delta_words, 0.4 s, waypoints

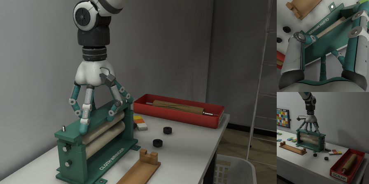R -108 276 643, 0 100 0, -89 0 45, 56, tips 0 -36 146, 108 -35 134, 19 30 146, -20 30 146, -111 -37 131. Camera 409, 0 32 95, 100 0 0

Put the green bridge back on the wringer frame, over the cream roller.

R down 1 tipaway 0 open 3t500498499i500500501m501501500r499501500l500500500
